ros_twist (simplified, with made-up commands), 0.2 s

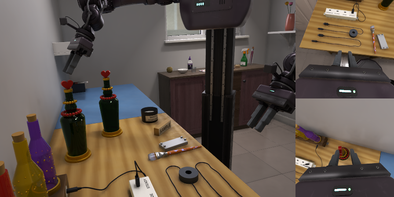R 540 -411 332, 51 -25 -82, -44 -90 0, 35. L 429 202 164, 46 -44 -77, -70 -72 0, 20. Base. Camera 1090 211 429, -84 -46 -27, -47 88 -6

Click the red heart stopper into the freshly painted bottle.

right_twist: {linear: {x: -0.029, y: -0.119, z: 0.057}, angular: {x: 0.00, y: 0.00, z: 0.00}}
right_gripper: {position: 0.035}
left_twist: {linear: {x: 0.000, y: 0.000, z: 0.000}, angular: {x: 0.00, y: 0.00, z: 0.00}}
left_gripper: {position: 0.020}
cmd_vel: {linear: {x: 0.000, y: 0.000}, angular: {z: 0.00}}
